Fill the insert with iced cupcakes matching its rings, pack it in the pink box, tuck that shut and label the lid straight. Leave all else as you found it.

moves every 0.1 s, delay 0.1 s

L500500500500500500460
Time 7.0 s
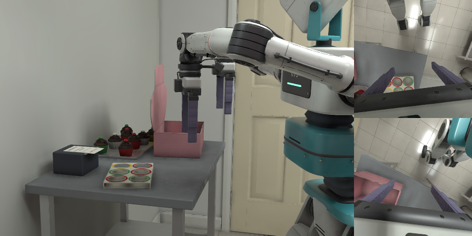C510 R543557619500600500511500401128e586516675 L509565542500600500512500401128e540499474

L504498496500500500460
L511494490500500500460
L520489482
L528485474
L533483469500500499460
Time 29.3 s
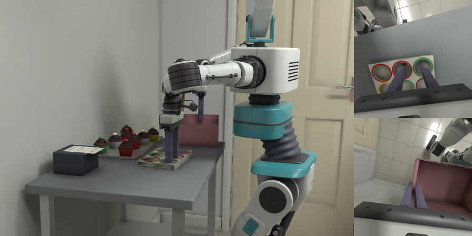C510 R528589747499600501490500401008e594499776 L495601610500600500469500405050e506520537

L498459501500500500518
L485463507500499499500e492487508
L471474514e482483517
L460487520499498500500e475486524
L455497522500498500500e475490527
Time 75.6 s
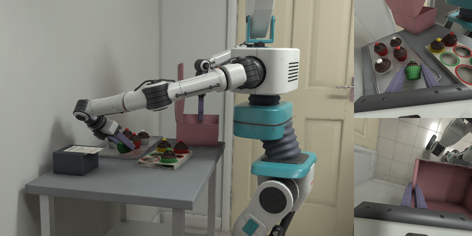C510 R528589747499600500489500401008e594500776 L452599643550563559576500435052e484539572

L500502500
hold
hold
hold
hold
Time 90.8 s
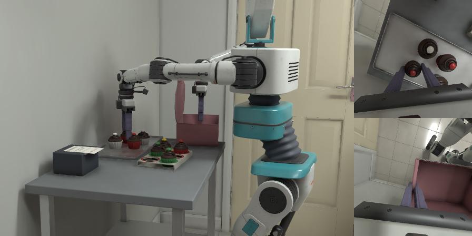C510 R528589747499600500489500401008e594500776 L444600690500600500535500406055e485522628

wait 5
L500500500500500500497
L500500500500500500509
hold
hold
L500500500500500500497
hold
hold
L500500500500500500496
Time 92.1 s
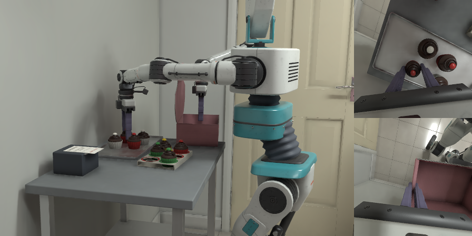C510 R528589747499600500489500401008e594500776 L444600690500600500535500406050e485522628

hold
hold
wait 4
L500491500
L500480500
L500468500
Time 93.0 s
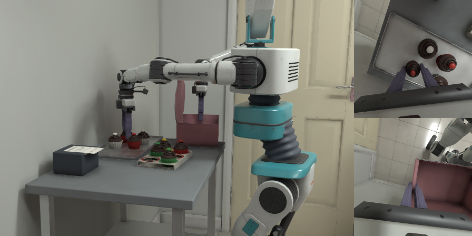C510 R528589747499600500489500401008e594500776 L444597690500600500535500406048e484520627

L501460498
L505460488
L509466476
L514481463500499500500
L518495455500498500500
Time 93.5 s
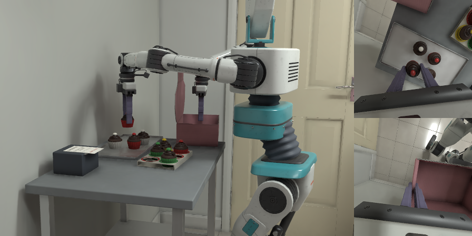C510 R528589747499600500489500401008e594500776 L447578683500600500535501406048e481510613

L520502451500498499500e495493441
L520503450500498499500
L520503450
L520502450499498499500
L520503451499498499500
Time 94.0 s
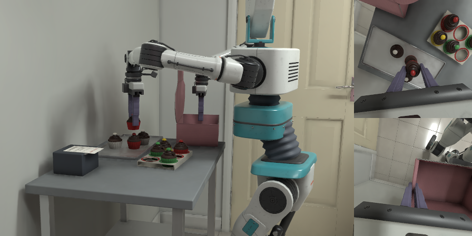C510 R528589747499600500489500401008e594500776 L457579657499600501538501408048e481508582

L520503451499498499500
L520503450500498499500
L520503450500498499500
L520502450
L519502452499498499500e528505457
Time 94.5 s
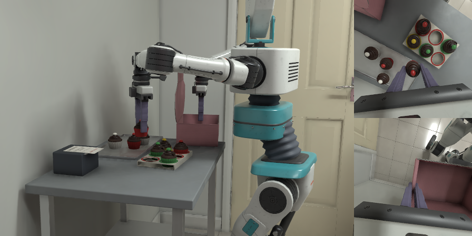C510 R528589747499600500489500401008e594500776 L468580630499600501542502409048e491512555

L518502455e529506462
L516502461499499499500
L511501470
L507501480499499500500
L504500490
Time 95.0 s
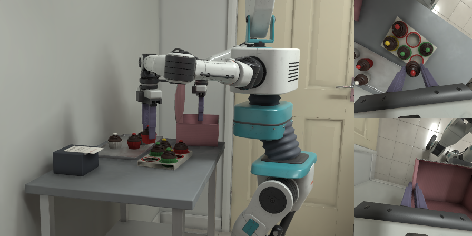C510 R529589747499600500489500401008e594499776 L475581609500600501544501410048e504516539

hold
hold
hold
L500509500
L500518500
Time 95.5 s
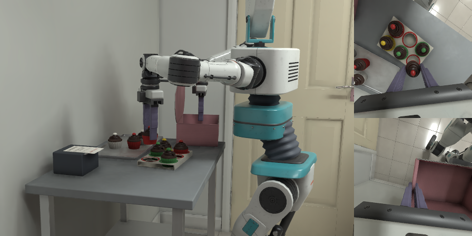C510 R528589747499600500489500401008e594499776 L476581608499600500544501410048e505516538

L500526500
L501530500
L501527500
L500521500500500500520
L499516500
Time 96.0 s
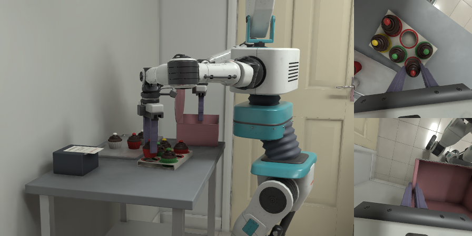C510 R528589747499600500489500401008e594499776 L476595608500600500544500410048e504519539

L500513500
L501507500
hold
L500500500
hold
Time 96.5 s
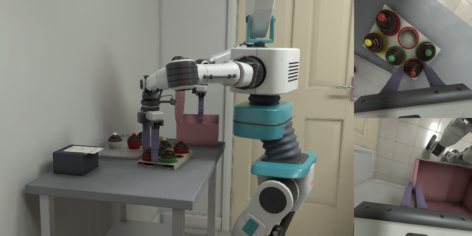C510 R528589747499600500489500401008e594499776 L476600608500600500544500410068e504520539

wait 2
L499490500
L499479500
L499467502
L498461507
L491471523e482485518
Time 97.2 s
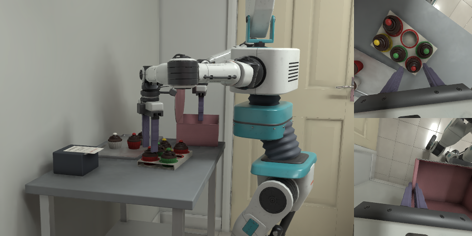C510 R529589747499600500489500401008e594499776 L476587609500600500544500410068e503517539

L485486539500499499500
L482496548
L481500549500499500500
L481501549
L481502549
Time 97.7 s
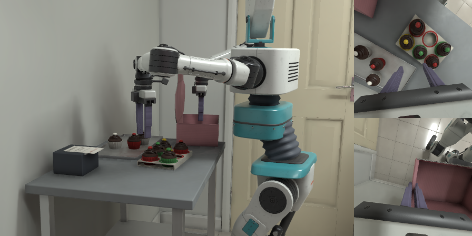C510 R528589747499600500489500401008e594500776 L467583633501600500546499411068e487511562

L481502550501499500500
L481501549
L482501546500499501500e488497548
L483501542500499501500e492497545
L487501533
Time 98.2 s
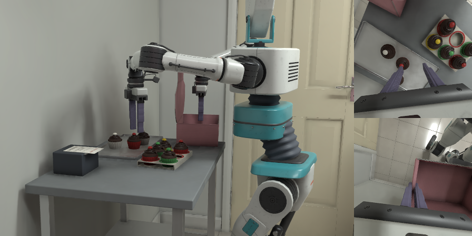C510 R528589747499600500489500401008e594499776 L457584659501600499547499412068e479509589

L491501521
L496500510
hold
hold
hold
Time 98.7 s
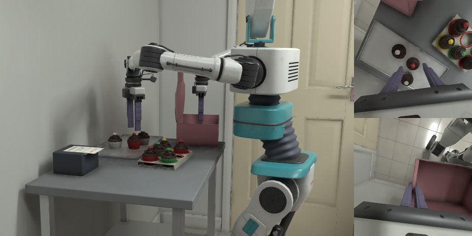C510 R529589747499600500489500401008e594499776 L455584665501600500547499412068e479510595

L499509500
L499518500501499500497
L499527499
L499530499
L500526500500500501497
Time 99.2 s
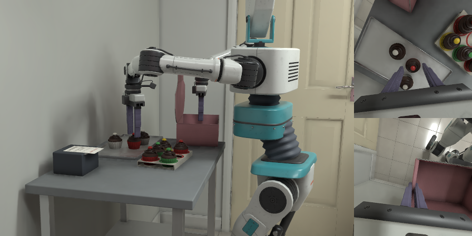C510 R529589747499600500489500401008e594499776 L455595665501600500548500412065e478515594

L500518500
L500509500500500500497
hold
L500500500500500500497
hold
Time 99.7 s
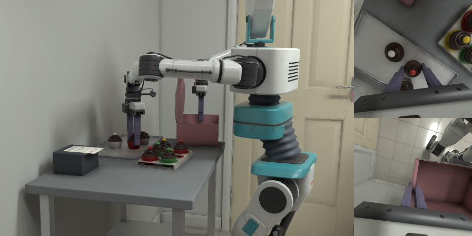C510 R528589747499600500489500401008e594499776 L455600665500600500548500412057e478517595

L500500500
hold
L500500500500500500497
L500500500500500500496
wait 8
L500491500
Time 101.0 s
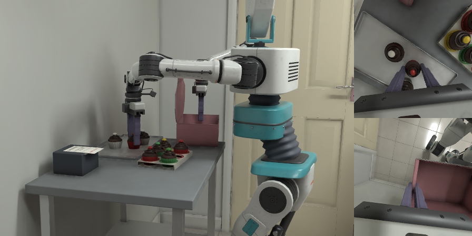C510 R529589747499600500489500401008e594499776 L455600665500600500548500412053e478517595

L500481500
L500469500
L502462498
L508460492
L516465483e505480479
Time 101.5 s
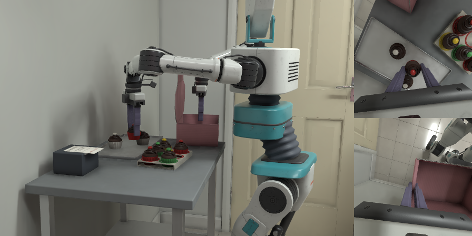C510 R528589747499600500489500401008e594499776 L455585664500600500548500412053e479510592

L526481473500501500500
L533495466
L536503463
L536503463
L536503463499501499500
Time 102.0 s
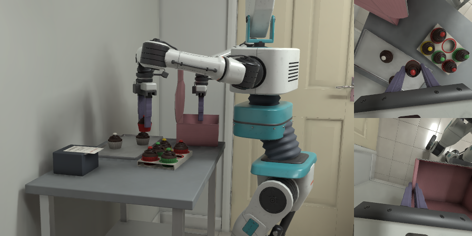C510 R528589747499600500489500401008e594499776 L471579648499600501547501412053e484507571

L536503463e516504462
L536503463500501499500e519505463
L536503463500501499500e522506462
L533503466
L529503470499501499500
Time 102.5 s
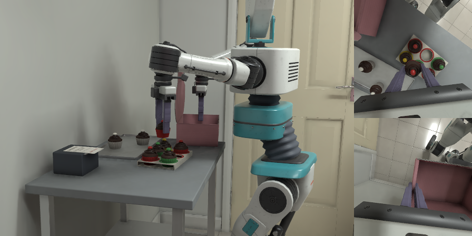C510 R529589747499600500489500401008e594500776 L490580628499600501546501411053e494511550

L522502478
L514501485
L507501493
hold
L500500500
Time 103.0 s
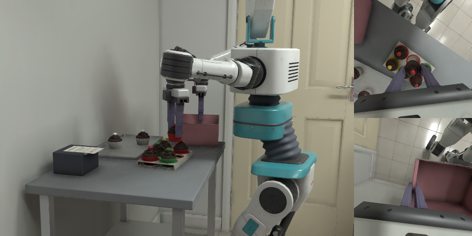C510 R529589747499600500489500401008e594500776 L498581619500600501545501411053e500513544

hold
L500501500
L500508500
L499517499
L500526498
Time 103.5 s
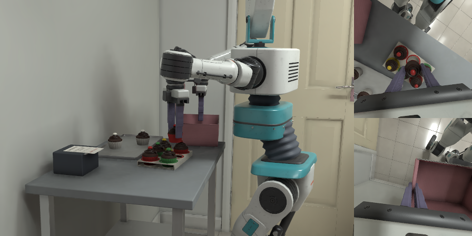C510 R529589747499600500489500401008e594500776 L498583619500600500545500411053e499514544

L500530499
L500527500
L500521500500500500516
L500516500
L500513500e499501500
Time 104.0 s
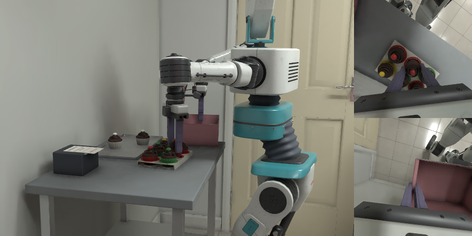C510 R528589747499600500489500401008e594500776 L498598619500600500545500411053e498518545

L500507500e499498501
L500502500
hold
hold
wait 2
R496500494500501500500 L500489500
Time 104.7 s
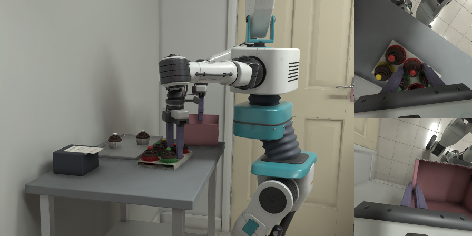C510 R528589747499600500489500401008e594499776 L498600619500600500545500411069e498518545

R491500487500503500500 L499477500500500500460
R487500480500504500500 L498466497
R484500477500505500500 L496461494500503500500
R483500475500505500500 L492472487500510500500
R484500476500505500500 L488488480500516500500
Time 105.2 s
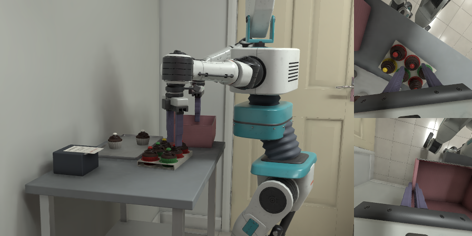C510 R522589738500600500483500402008e583498772 L497585617500600501542501409038e502516541

R487500480500504500500e481494489 L485498475500518500500
R491500486500503500523 L484501474499519500500
R495500493 L483502474499520500500
L484502473499520500500
L484502473499519500500
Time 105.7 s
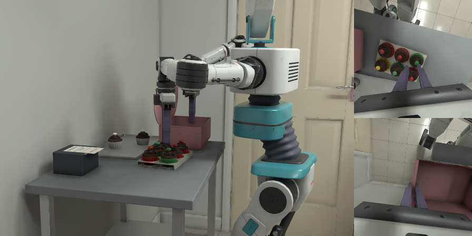C510 R517589730500600501477501403029e577496769 L488584604500600501508501400029e514520531

L484502474500519501500
L484502474500519501500
L486501476499518500500
L489501482499514500500
L492501488499509500500
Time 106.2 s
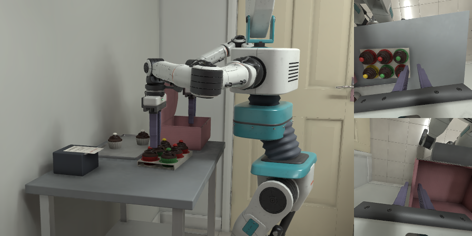C510 R517589730500600501477500403031e577497769 L480585590501600500474500403029e521523527

hold
L499500498
hold
hold
R500490500
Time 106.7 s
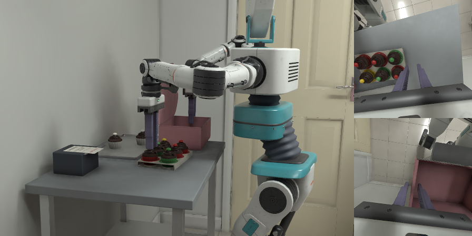C510 R517589730500600501477500403031e577497769 L479585588500600500469500405029e522523527

R500479499500500500497
R499467496
R498462490
R495472474500501500500e490484487
R492488458500502500500e476486479
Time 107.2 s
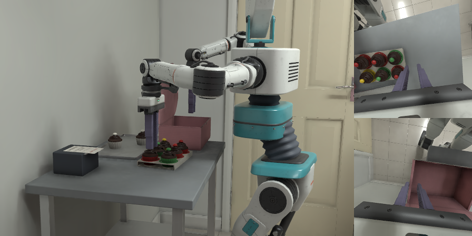C510 R516574725499600500477500403028e577490766 L479585588500600499469500405029e522523527

R490497450500502500500e469489473
R489500448500502500500e468493471
R490500448499502500500e469495469
R490500448499502500500e471496468
R490500449e472497465
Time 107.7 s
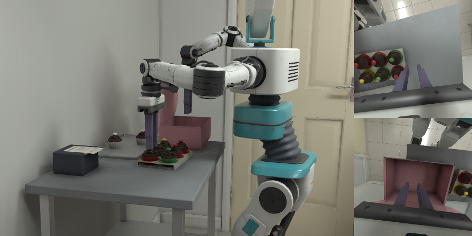C510 R510573697500600501473501404028e560486750 L479585588500600499469500405029e522523527

R490501448499502500500e474499463
R490501448e476500461
R490500449499502500500
R489500449500502501500
R490503450
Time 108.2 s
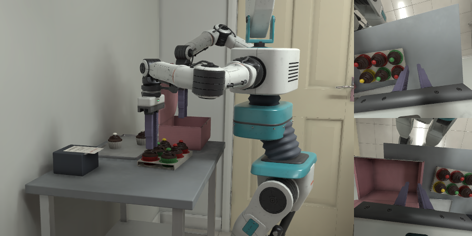C510 R504573669500600501469501405028e546486728 L479585588500600499469499405029e522523527

R492513459499501501500
R494524471
R496526485
R498520495
R500511500500500500500
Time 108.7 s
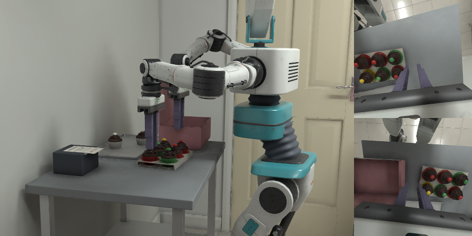C510 R501583655499600500469500405028e540493716 L479585588500600499469500405029e522523527

hold
hold
hold
hold
Re496515508
Re493528514
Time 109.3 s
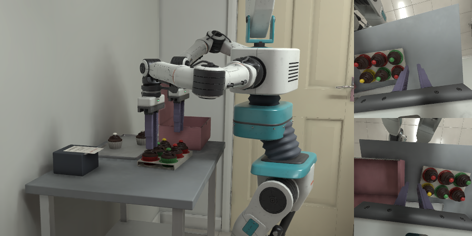C510 R502584655500600501469500405028e539496717 L479585588500600500469500405029e522523527

Re493532513
R499500500e494532510
Re495533507
Re496533504 L500501500500501500500
R500507500 L500507501
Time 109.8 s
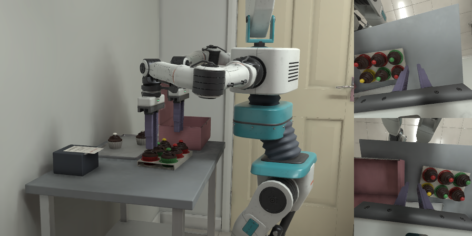C510 R501584655500600500469500405028e536513722 L479585588500600500468500405029e522523527

R500515500 L500514501
R500526500500500500500e499516500 L500525501
R499535500499500500500 L500533501501501501500
R499536500 L499534501
R499532500 L500531501
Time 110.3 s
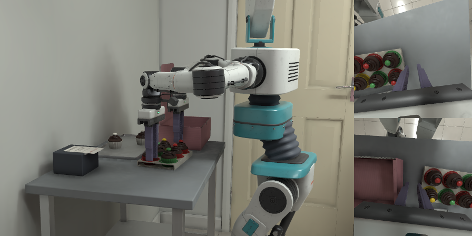C510 R501598656500600500468500405028e536523722 L479599588500600500467500405029e522523527

R499522497 L501521504
R498512493 L502511507
R498505491 L503504509
R497501490 L503502509
R498500492 L503501507
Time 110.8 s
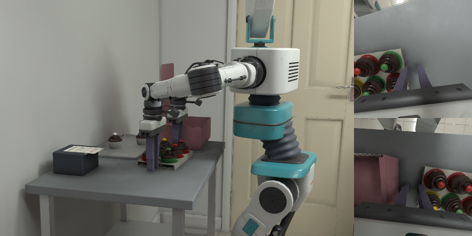C510 R500605653500600501468501405027e535526718 L479605591499600499468499405027e519523528

hold
L503501506
hold
R499500493
R499495493 L502495506
R499487493 L502487506
R499475493 L502476506
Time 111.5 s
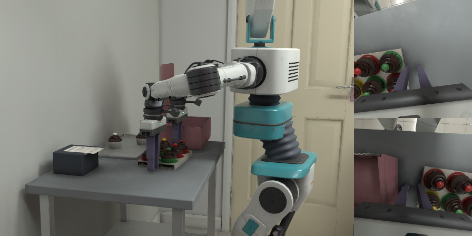C510 R500604653501600502468502405027e535525718 L479604591499600499468498405027e518523529

R499466493 L503468506
R500460495 L503461507
R500456497 L503457510
R502457505 L505458518502500499500
R504461515 L508462527
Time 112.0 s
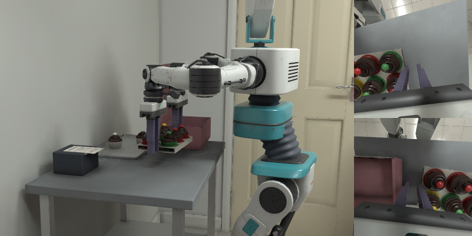C510 R500586654500600502468502405027e536515721 L480585592499600499468498405027e517522529

R505471527 L511472538502500499500e474487517
R507482536497498500500e505493520 L514483546502499500500e469481522
R508491540498497500500 L516492551502499500500e466478529
R509496541 L515495552502499500500e465480534
R509497542497498501500 L516498553503499499500e467482536
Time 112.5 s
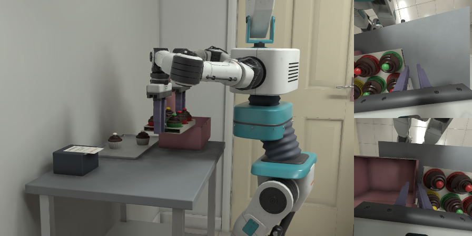C510 R504576675500600502471502404027e543512740 L486576612499600498471498404027e501512542

R508498542 L515499553503499499500
R508498542498498500500 L515498553503498499500
R508498543498497500500 L515498554
R508498543 L515498553503499500500
R508498542498498501500 L515498553503499500500e482486550
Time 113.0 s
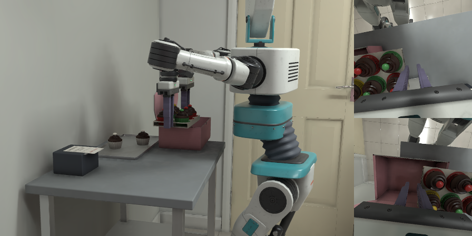C510 R509576700500600501474501403027e558514760 L493576637500600498474498403027e486505567

R508498541 L514498552503499500500
R508498540499498500500 L514498551503499500500
R507498535499498500500 L513498546503499500500
R506499528498498500500 L511498540503499500500
R504499520 L508497532
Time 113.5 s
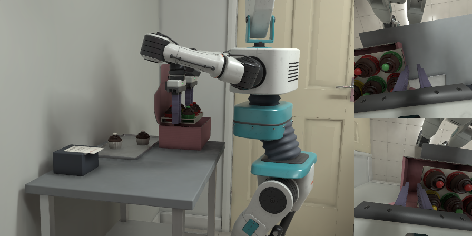C510 R514576724500600501477501403027e573516771 L500576660499600497477497403027e481501591

R503498512 L506497524
R501498504 L504497516
L502497510503500500500
hold
hold
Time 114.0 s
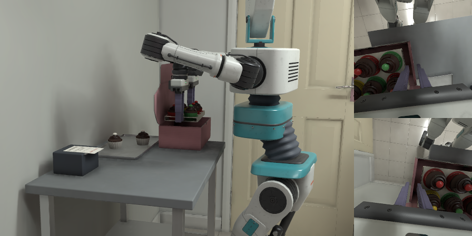C510 R516576731500600501477501403027e577516773 L502576667500600497478497403027e481501597

R498504495 L499503507
R496511495 L497510508e499503501
R496519495 L497519508e498507502
R498525494 L499524507e497511503
R499530494 L500529506e496514502
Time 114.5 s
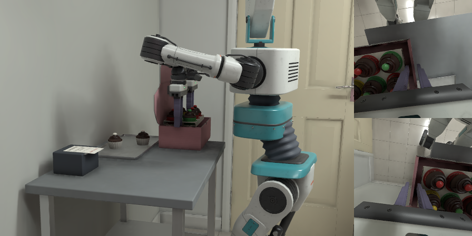C510 R515585731500600501477501403027e576520773 L501584667500600498478498403027e480504598

R499532493 L501531506e497514505
R499530493 L501530506
R499527494 L501526506
R499521493 L500520506
R499515493 L500515506
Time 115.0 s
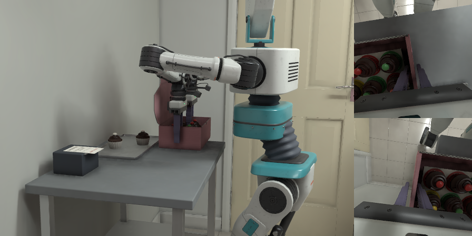C510 R515601731500600501477501403027e576527773 L501600667500600498478498403027e479512600

R499511493 L501510506
R499508493 L501507506
R499504493 L501503506
hold
hold
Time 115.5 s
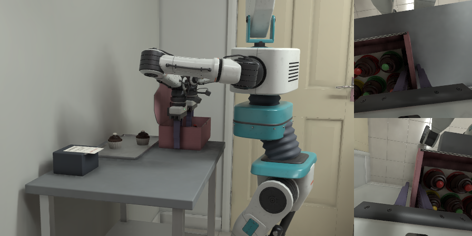C510 R515604731500600501477501403027e576529773 L501604667500600498478498403027e479514601

R499500497 L500499502
R500497500 L499496499
R500489500 L500488499
R500478500 L501479500
R501471499 L501472501
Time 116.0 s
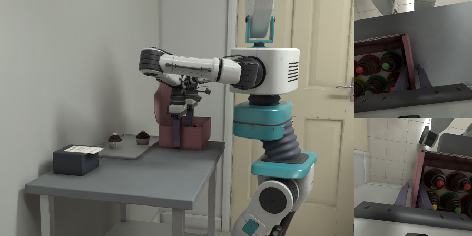C510 R515600732500600500477500403028e577527773 L501600667500600500478500403028e479512598

R501470498e500483501 L501469502
R501476499 L501475500
R501484499 L501483500
R500492500500499500500 L501492500
R500497500 L500498500
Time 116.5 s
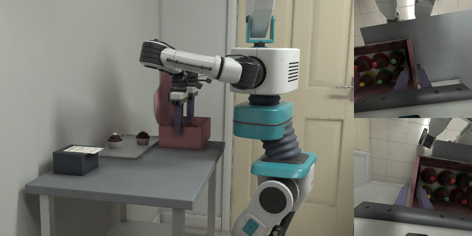C510 R515589731499600500478499402028e577521774 L501588667499600500477500403029e480506597

L500500500
R500500500500500500480 L500500500500500500480
hold
hold
hold
hold
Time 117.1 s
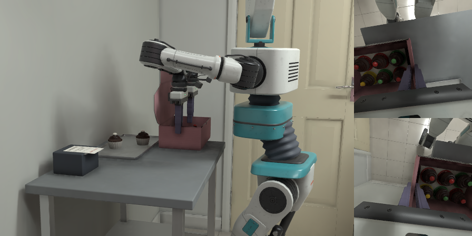C510 R515589731499600500478500402009e578521774 L501588667499600500477500403009e480506597

R500500500500500500497 L500500501500500500497
hold
hold
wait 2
R499500494 L499500494
R498500487 L497500487
